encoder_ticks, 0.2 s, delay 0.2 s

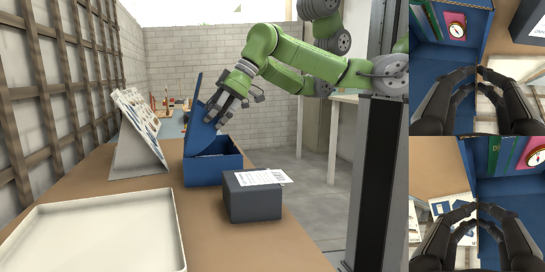R joints -21 -31 43 103 137 87 89, 520 -111 963, 72 -5 -69, 8 100 2, 0, tips 18 -6 146, 18 8 146, -18 8 146, -18 -7 146. L joints -18 -38 71 84 18 -98 -39, 519 110 982, 59 3 -81, -8 100 -2, 0, tips 19 6 147, 18 -8 146, -18 -8 147, -18 6 147. Torso joints 752. Base. Camera 591 797 1112, -7 -97 -24, -100 8 -5
1812,1697,2543,3219,3602,3035,3062,0,18,-6,146,18,8,146,-18,8,146,-18,-7,146,1842,1612,2851,3002,2251,929,1603,0,19,6,147,18,-8,146,-18,-8,147,-18,6,147,752,0,0,2048

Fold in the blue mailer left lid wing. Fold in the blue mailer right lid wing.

1754,1643,2348,3284,3495,2619,3429,0,18,4,142,18,-3,141,-18,-5,140,-18,5,140,1804,1516,2732,3138,2082,1176,1569,0,19,-4,142,18,4,140,-18,7,140,-18,-7,140,752,0,0,2048
